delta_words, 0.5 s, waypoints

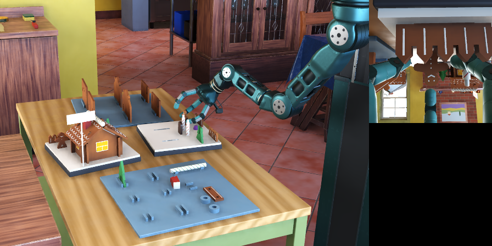R 12 716 1947, -76 57 -30, 2 -44 -90, 64, tips 0 -40 153, 35 20 153, -34 20 153. Base. Camera 783, 1 36 93, 100 -2 0

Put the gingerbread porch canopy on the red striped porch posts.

R right 22 up 55 near 4 tipnear 10 cw 7 tipleft 3t500501500i500499500m500500500 B500500500
